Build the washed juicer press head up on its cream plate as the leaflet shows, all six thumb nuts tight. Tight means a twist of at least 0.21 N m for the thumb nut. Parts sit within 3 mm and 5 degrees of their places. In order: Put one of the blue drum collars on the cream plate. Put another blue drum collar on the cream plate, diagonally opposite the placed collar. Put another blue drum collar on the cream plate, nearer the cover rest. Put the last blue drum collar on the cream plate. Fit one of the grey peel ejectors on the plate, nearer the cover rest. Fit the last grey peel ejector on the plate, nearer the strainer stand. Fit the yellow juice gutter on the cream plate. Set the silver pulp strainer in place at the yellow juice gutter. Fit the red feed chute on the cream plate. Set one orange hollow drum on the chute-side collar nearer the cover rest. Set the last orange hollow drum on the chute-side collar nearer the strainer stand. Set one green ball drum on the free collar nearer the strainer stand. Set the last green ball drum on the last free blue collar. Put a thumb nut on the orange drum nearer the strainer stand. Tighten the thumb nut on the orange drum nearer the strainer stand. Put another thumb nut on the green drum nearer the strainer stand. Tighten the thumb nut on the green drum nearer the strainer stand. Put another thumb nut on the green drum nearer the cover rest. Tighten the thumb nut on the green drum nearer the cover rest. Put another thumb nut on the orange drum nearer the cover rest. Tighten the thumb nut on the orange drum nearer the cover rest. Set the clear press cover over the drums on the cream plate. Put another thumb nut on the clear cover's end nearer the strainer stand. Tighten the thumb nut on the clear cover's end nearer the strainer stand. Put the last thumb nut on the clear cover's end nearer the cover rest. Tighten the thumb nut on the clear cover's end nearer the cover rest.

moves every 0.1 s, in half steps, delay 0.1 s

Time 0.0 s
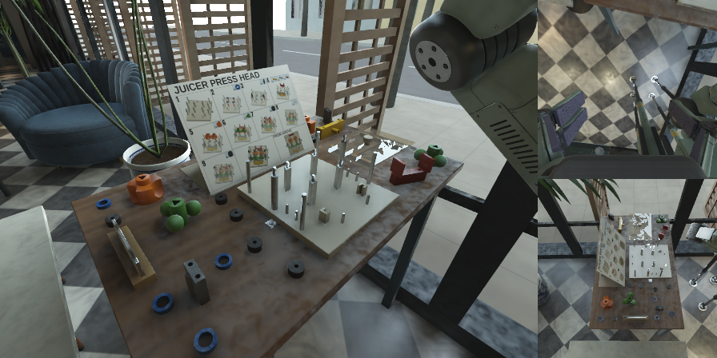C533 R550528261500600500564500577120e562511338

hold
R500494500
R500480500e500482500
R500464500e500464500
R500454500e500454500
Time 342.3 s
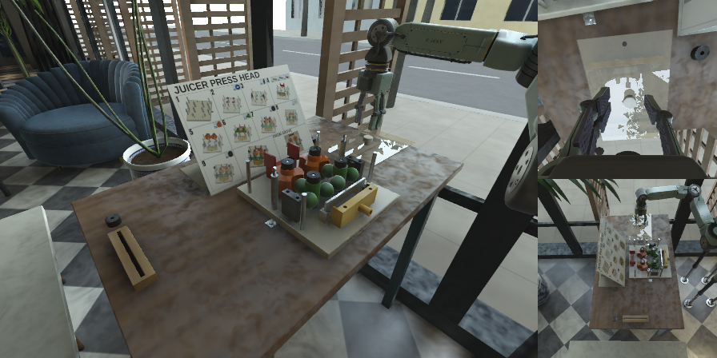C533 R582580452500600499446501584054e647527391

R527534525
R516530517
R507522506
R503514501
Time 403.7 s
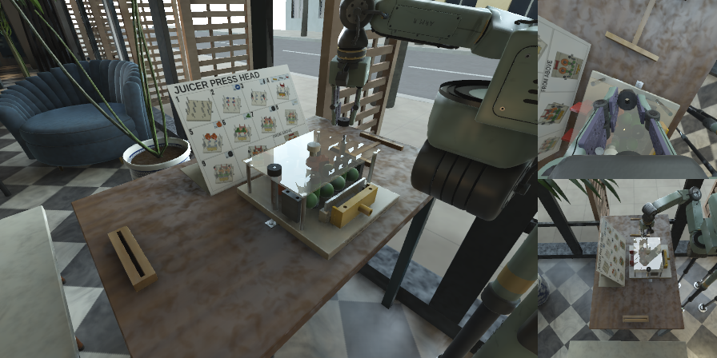C533 R553564417506599513592500460029e634522385

R503508477498458501500e518506483
R502512486500476500500
R502514495500488500500
R500512500
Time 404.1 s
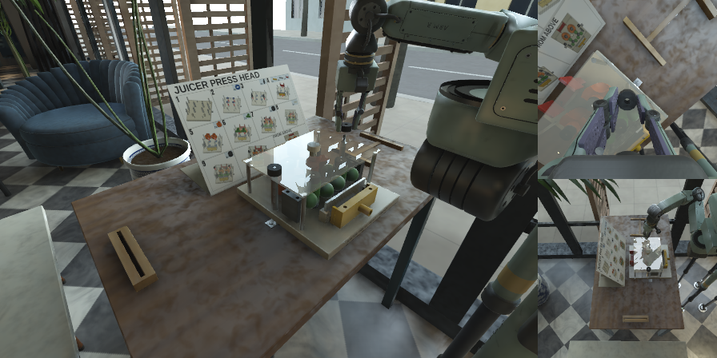C533 R553566412501599514599500490029e638523382

R500508500
hold
R500502500
hold
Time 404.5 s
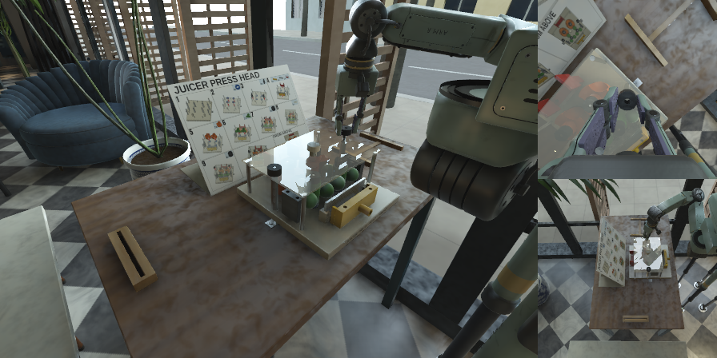C533 R553568412501599514600500492029e639524382

hold
R500504500
R500508500
R500510500
R500510500
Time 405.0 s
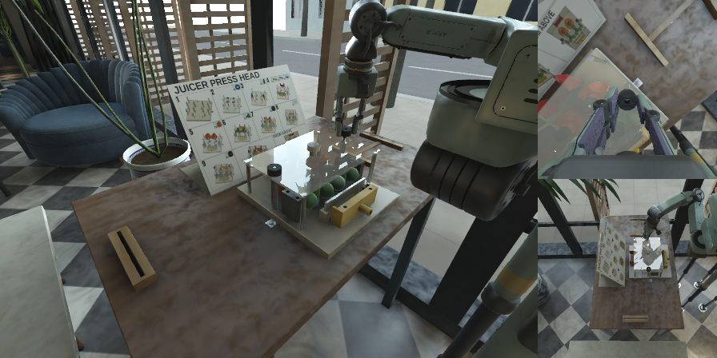C533 R553569412501599514600500492029e639525382

R500510500
R500510500
R500510500
R500508500
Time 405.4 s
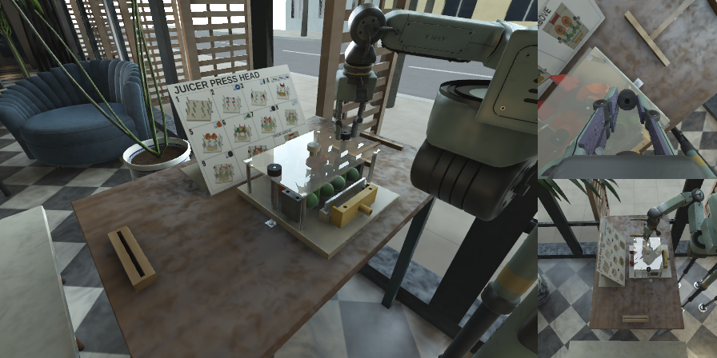C533 R553571412501599514600500492029e639526382

hold
hold
R500506500500516500500
R500506500500532500500
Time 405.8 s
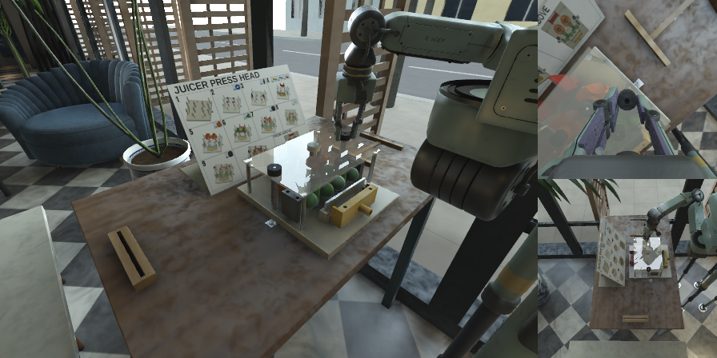C533 R553572412501599514600500490029e639526382

R498506501500538500500
R498504501498538501500
R500504500498538501500
R500504500500538500500
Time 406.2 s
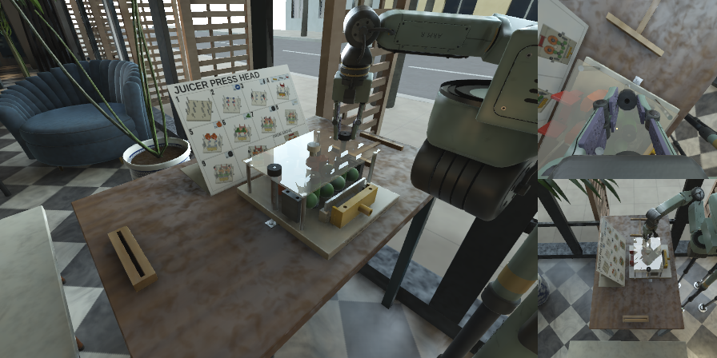C533 R553572412505599513593500463029e637522382

R500504500500538500500
R500504500500536500500
R500504500499524498500
hold
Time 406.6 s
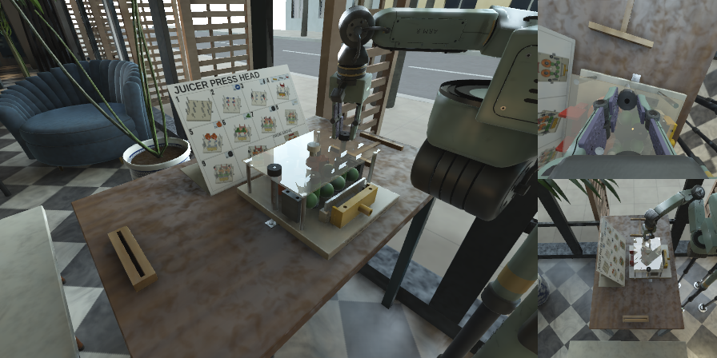C533 R553572412508599511580500440029e635518382

R500504500500502500500
hold
R500504500500500500510
hold
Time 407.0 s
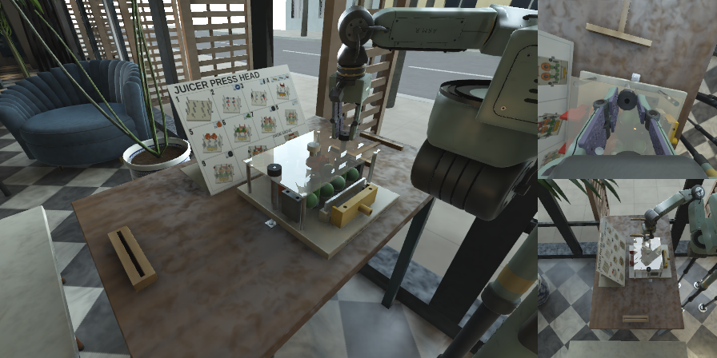C533 R553572412508599511579500439029e635517382

hold
hold
R500500500
R501500502496500502500
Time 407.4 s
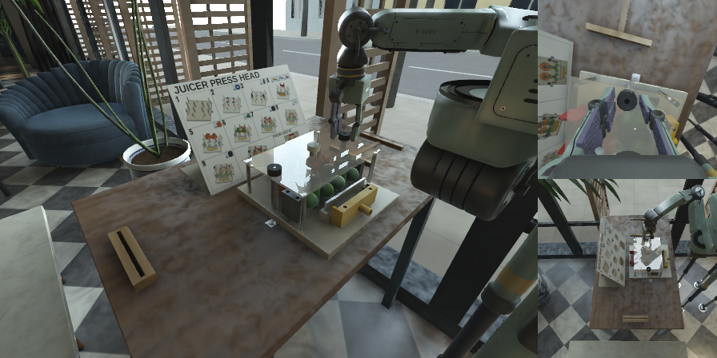C533 R553572412508599511579500439039e635517382

R501500502493500503500
R501500502490500507500
R501502502487500510500
R503500503489500509500
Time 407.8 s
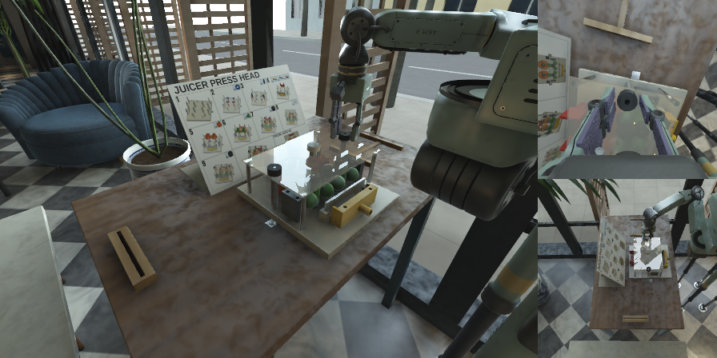C533 R553572413504600505579500439039e636519383

R503500501492498506500
R500500500495484503500
R500500500498466501500
R500500500500442500500
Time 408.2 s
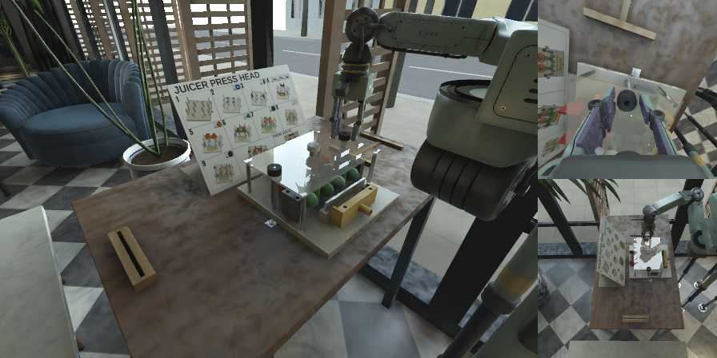C533 R553572413500600500584500446039e637523383

R500500500500422500500e500530513
R498500501500416500500e499506503
R500500500500414500500e499496498
R500500500500412500500e500490496
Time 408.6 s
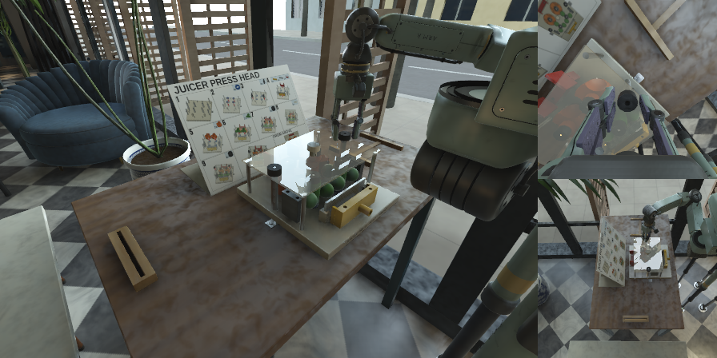C533 R553572413500600500600500499039e637528385

R500500500500412500500e500498500
R500502500500414500500
R500500500500416500500
R500500500500432500500e498524510
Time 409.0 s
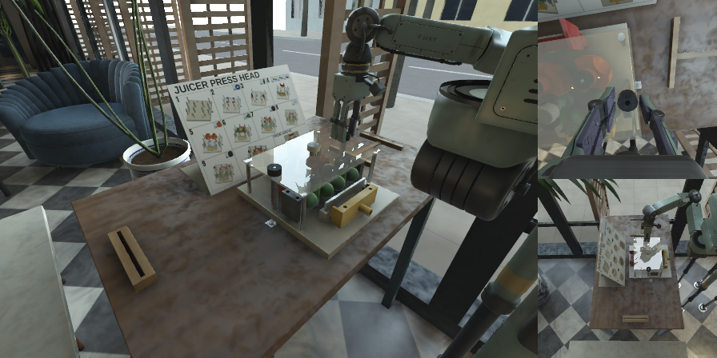C533 R553572413500600500580500560039e637529385

R500500500500452500500
R500500500500476500500
hold
hold
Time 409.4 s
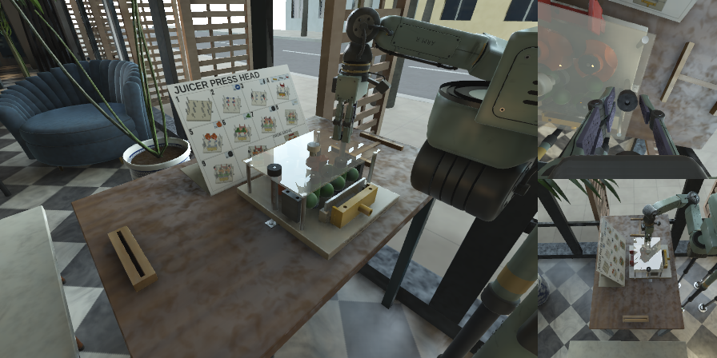C533 R553572413500600500558500581039e637533387

R500502500500500500481
hold
R500500500
hold
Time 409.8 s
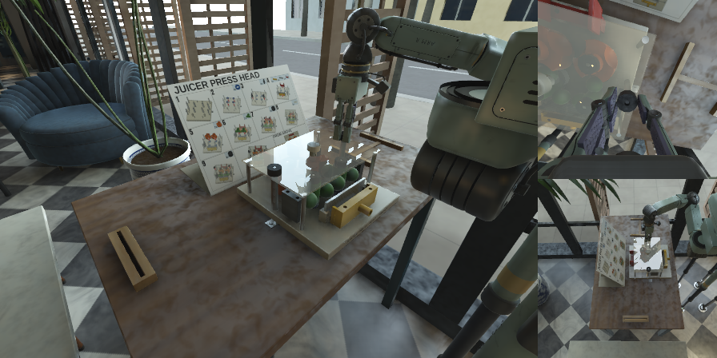C533 R553572413500600500558500581031e637533387

hold
hold
R500500500500504500500
R500500500500516500500
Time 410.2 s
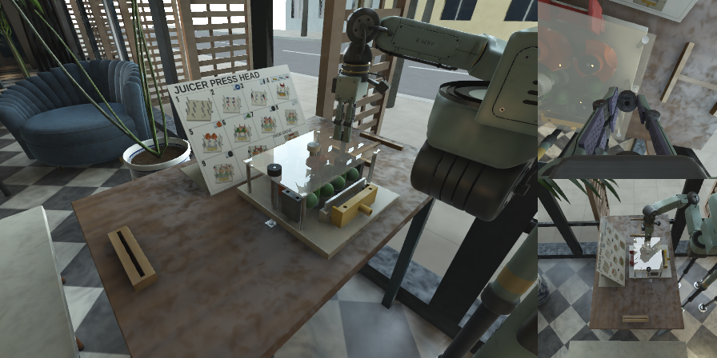C533 R553572413500600500559500581029e637533387

R500500500500536500500
R500500500500568500500
R500500500500594500500
R500500500500608500500e501448478
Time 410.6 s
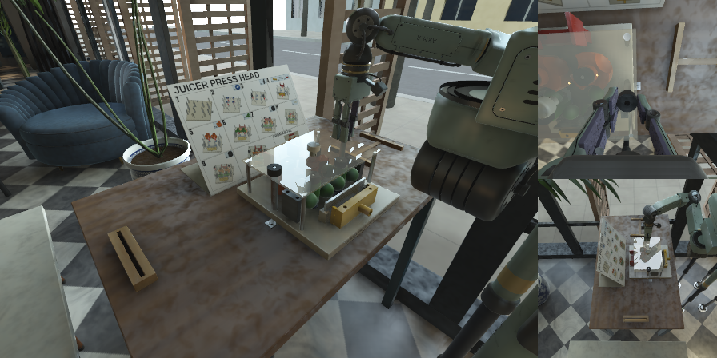C533 R553572413500600500584500554029e637530385

R500500500500610500500
R500498500500610500500
R500498500500610500500e497474488
R500498500500608500500e497490495
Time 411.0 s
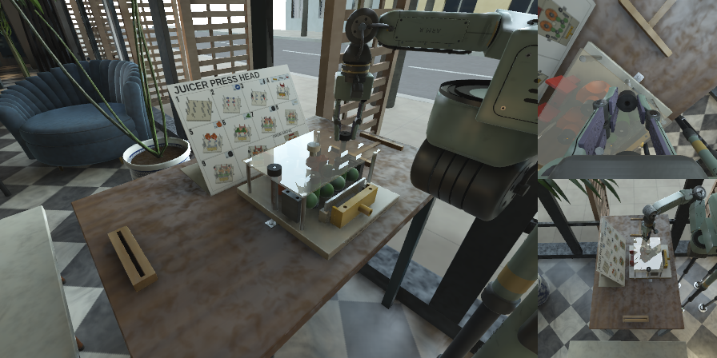C533 R553572413500600500597500475029e637519381

R500498500500610500500e498500501
R500498500500610500500e499504503
R500498500500610500500e500498500
R500498500500608500500e499502503
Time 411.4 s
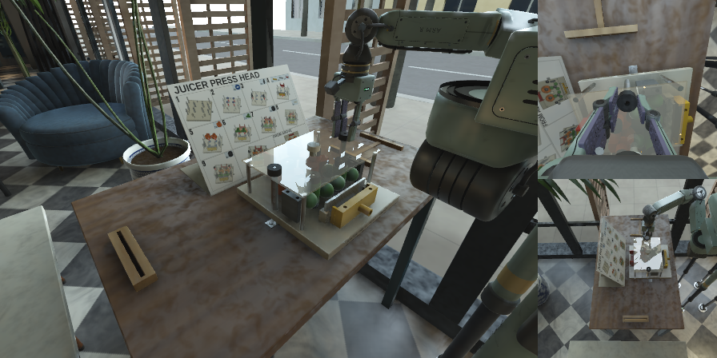C533 R553572413500600500547500412029e637519380

R500498500500608500500e498492496
R500498500500608500500e499496498
R500498500500612500500e499496498
R500498500500608500500e500500500
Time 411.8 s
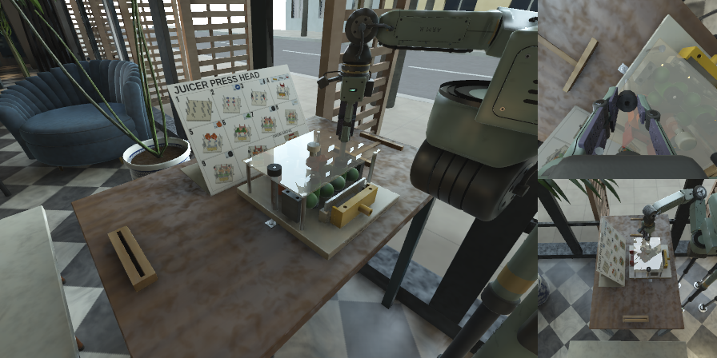C533 R553572413500600500467500406029e637518380

R500498500500608500500e499504503
R500498500500610500500e499498498
R500498500500610500500e501504502
R500498500500608500500e500500500
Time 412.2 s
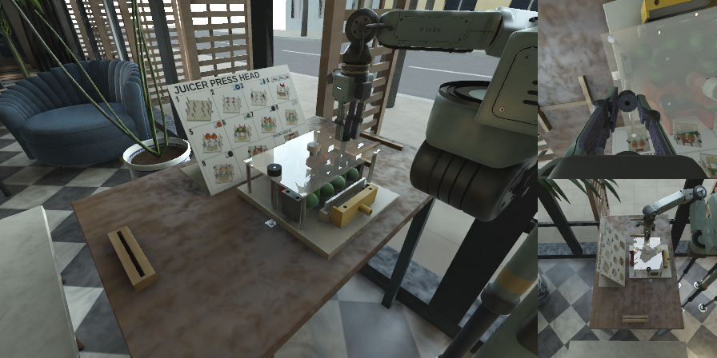C533 R553573413500600500408500460029e637518380

R500498500500608500500e500498500
R500498500500610500500e501502502
R500498500500610500500e500498500
R500498500500610500500e501504502
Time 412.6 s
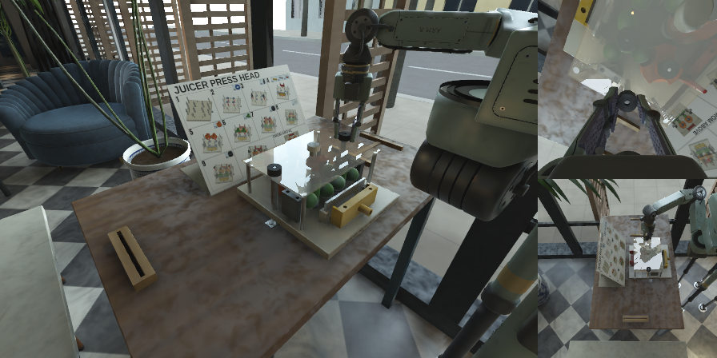C533 R553573413500600500408500540029e637518380

R500498500500610500500e498492496
R500498500500612500500e499496498
R500498500500604500500e499488494
R500498500500578500500
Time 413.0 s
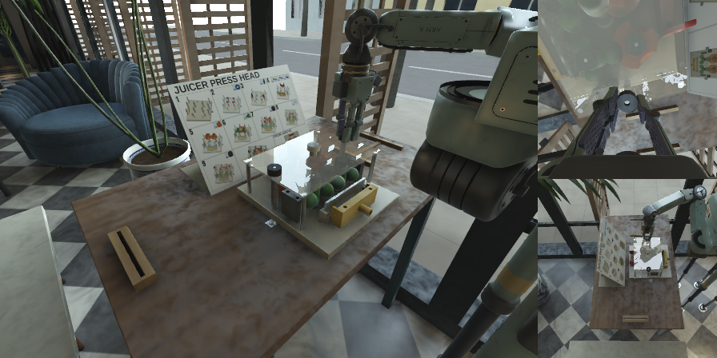C533 R553573413500600500467500594029e637518380

R500498500500550500500
R500498500500524500500
R500496500500508500500
hold
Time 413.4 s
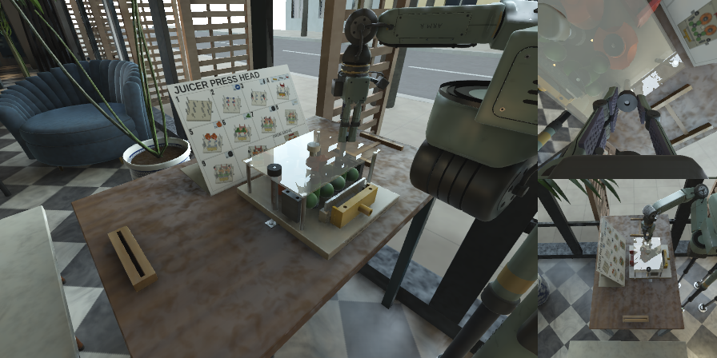C533 R553573413500600500499500600029e636514378

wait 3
R500494500
hold
hold
R500494500500500500510
hold
hold
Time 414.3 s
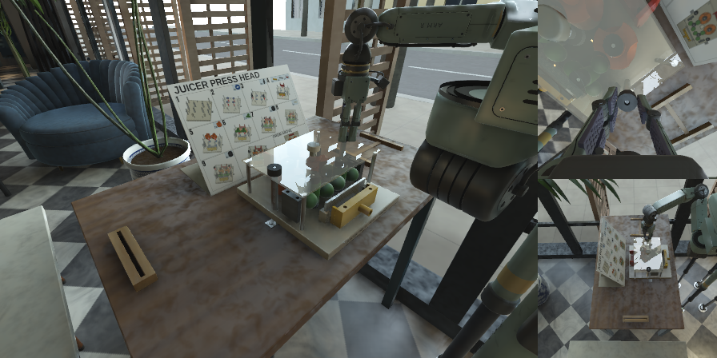C533 R553572413500600500499500600034e636513378

R499500498
R499500498500492500500
R502500499500476500500
R502502499500450500500e505532515
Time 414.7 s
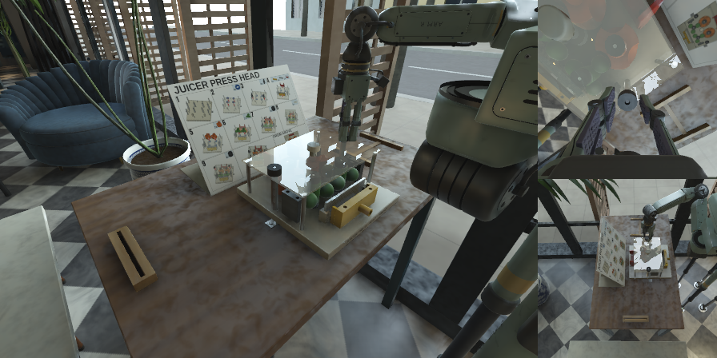C533 R553572413500600500494500600039e636513378

R500500500500420500500
R500500500500402500500
R500500500500396500500
R500502500500396500500
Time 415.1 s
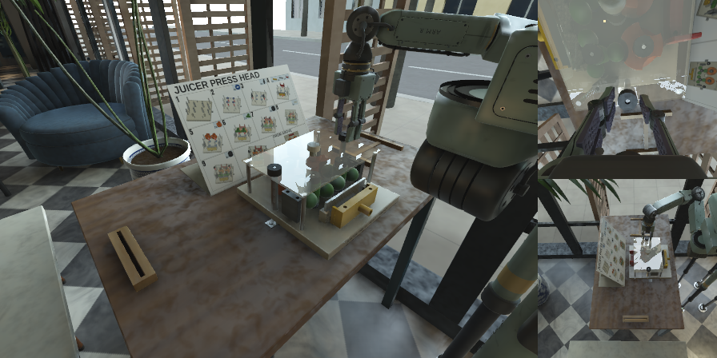C533 R553572413500600500438500578039e638522382

R498500501500394500500e500518509
R498500501500394500500
R500500500499396498500e499500503
R500502500500396500500e500490496
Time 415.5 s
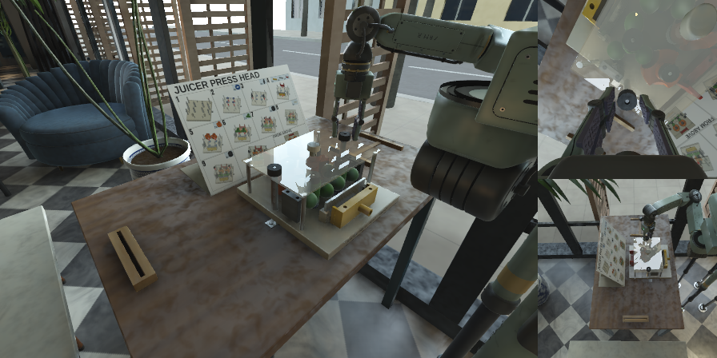C533 R553572413499600500401499510039e638528385

R502500499500396500500e502492495
R501500497500398500500e499496498
R500500500500396500500e500500500
R500500500500394500500e499504503
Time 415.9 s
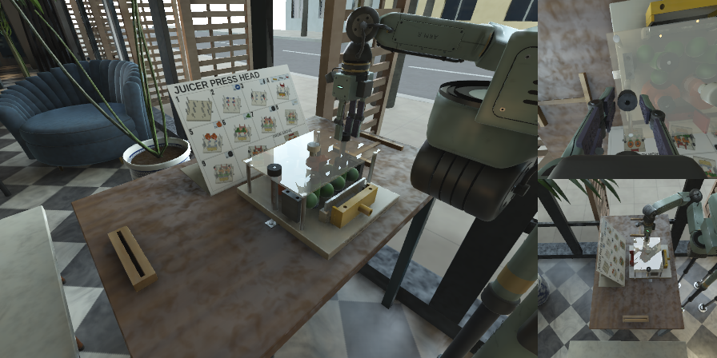C533 R553572413500600500422500437039e637527384

R500498500500394500500e499502503
R500500500500394500500e500500500
R500500500500396500500e500500500
R500500500500396500500e500492496
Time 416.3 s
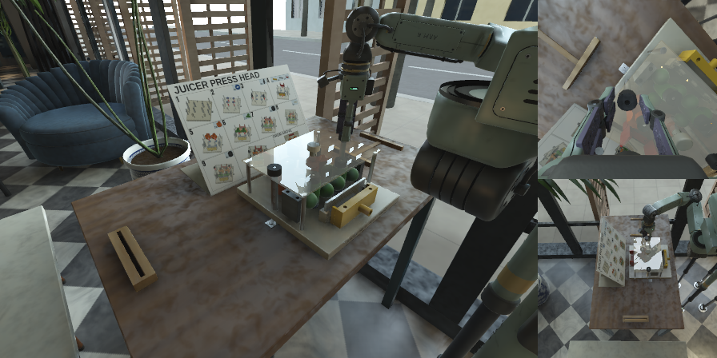C533 R553572413500600500491500400039e637527384

R500500500500396500500e500500500
R500500500500396500500e500500500
R500500500500396500500e499504503
R500500500500396500500e500500500
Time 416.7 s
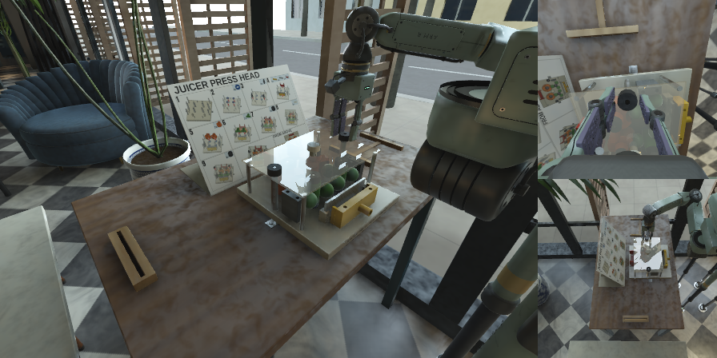C533 R553572413500600500564500423039e637527384

R500500500500394500500e499506503
R500500500500410500500e500500500
R500502500500436500500e499486494
R500502500500464500500
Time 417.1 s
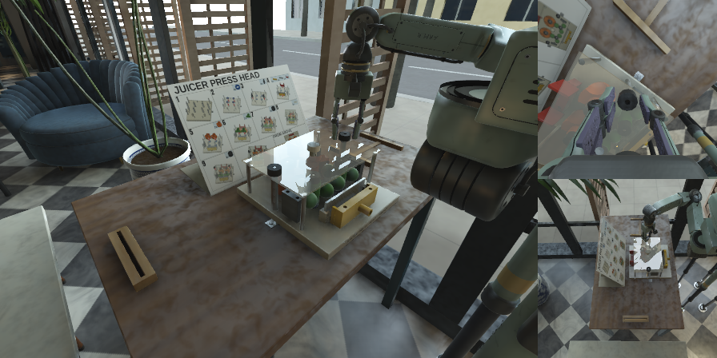C533 R553572413500600500599500483039e637528385

R500500500500486500500
hold
hold
R500500500500500500481
hold
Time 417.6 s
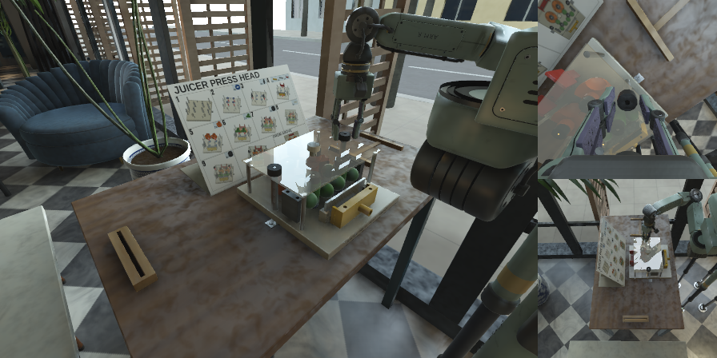C533 R553572413500600500600500494039e638527384

hold
hold
hold
hold
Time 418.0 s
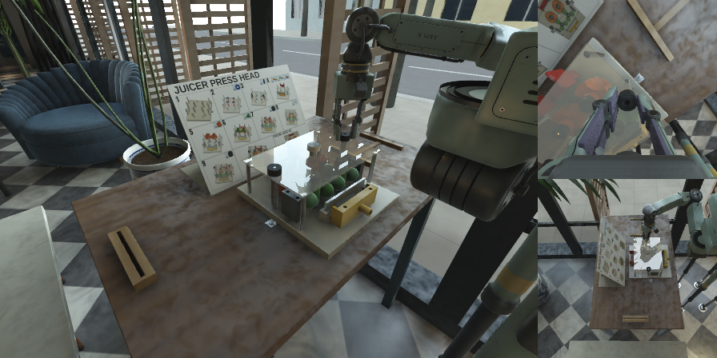C533 R553572413500600500600500494030e637527384

hold
hold
R500500500500510500500
R500500500500524500500
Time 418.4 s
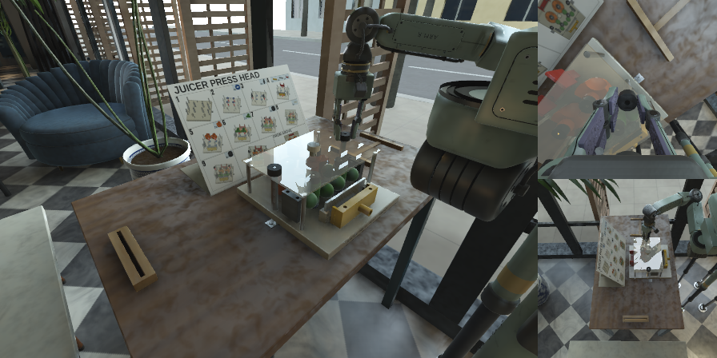C533 R553572413500600500600500493029e637527384

R500500500500550500500
R500500500500582500500e496458482
R500500500500602500500
R500500500500608500500e499476487
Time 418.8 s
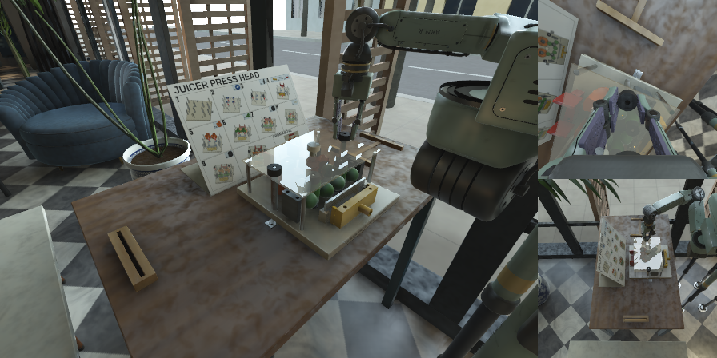C533 R553572413500600500586500449029e637521382

R500500500500608500500e499496498
R500500500500610500500e500500500
R500500500500608500500e502506504
R500500500500606500500e499496498
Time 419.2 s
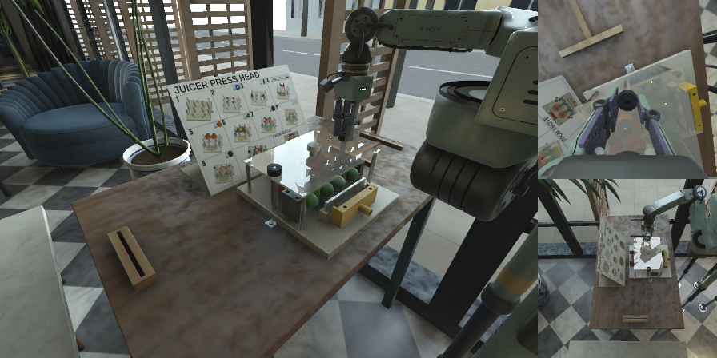C533 R553572413500600500521500402029e637518380

R500500500500606500500e499496498
R500500500500610500500e500494496
R500500500500610500500e500500500
R500500500500608500500e501504502
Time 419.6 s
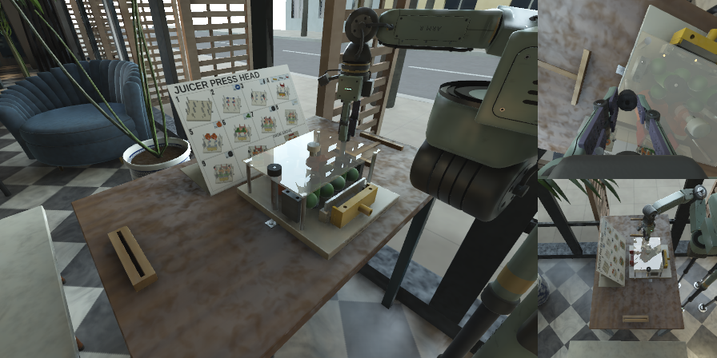C533 R553572413500600500443500418029e637517380

R500500500500606500500e500500500
R500500500500608500500e501506502
R500500500500610500500e500500500
R500500500500608500500e501502502
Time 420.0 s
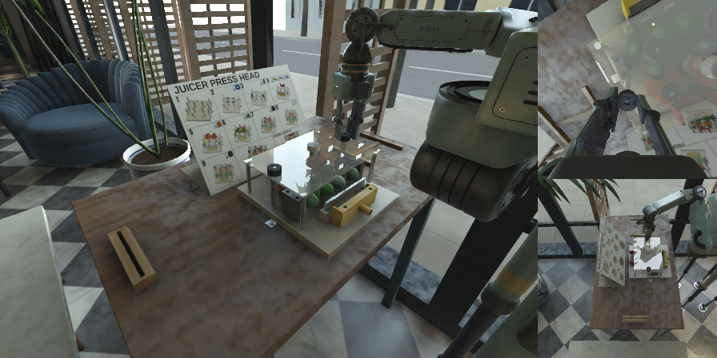C533 R553572413500600500401500484029e637518380

R500500500500608500500e501502502
R500500500500610500500e500500500
R500500500500608500500e498494496
R500498500500608500500e498494496
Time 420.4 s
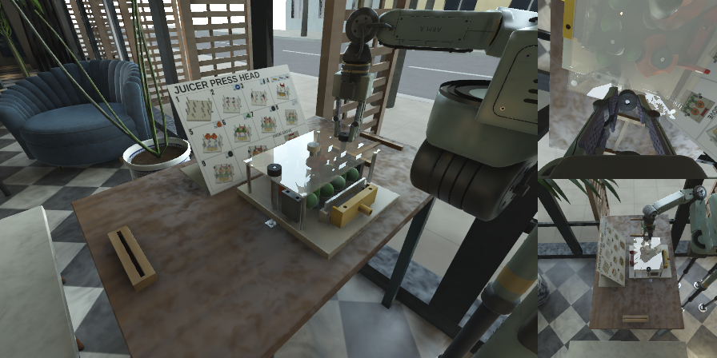C533 R553572413500600500421500561029e637518380

R500498500500608500500e498492496
R500498500500606500500e498492496
R500498500500592500500e496486495
R500498500500566500500e499502503
